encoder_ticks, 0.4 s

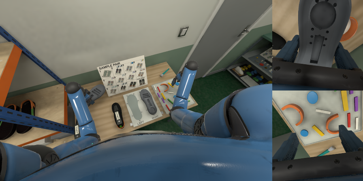R joints 30 19 100 0 -113 -30, 487 -450 173, 8 -5 -100, 0 100 -5, 94. L joints 12 6 115 0 -113 -60, 472 300 163, 15 4 -99, 74 66 13, 79. Torso joints 793. Base. Head -10 60. Camera 95 -12 852, 49 -9 -87, -18 -98 0
2389,2262,3184,2049,761,1708,94,2183,2121,3355,2043,767,1361,79,793,0,0,2048,1932,2732

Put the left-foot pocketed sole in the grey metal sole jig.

2389,2261,3184,2049,761,1708,94,2066,1994,3478,2045,764,1666,69,793,0,0,2048,1931,2731
